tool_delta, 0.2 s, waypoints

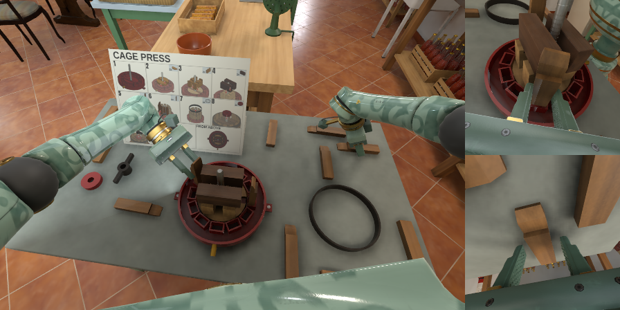R 433 572 444, 54 84 -7, 14 0 99, 54. L -104 505 305, 67 54 -51, -61 0 -79, 29. Base. Camera 592, 0 82 58, 100 0 0

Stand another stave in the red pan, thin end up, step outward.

R500500500500500500500 L499501501500500500490 B500500500
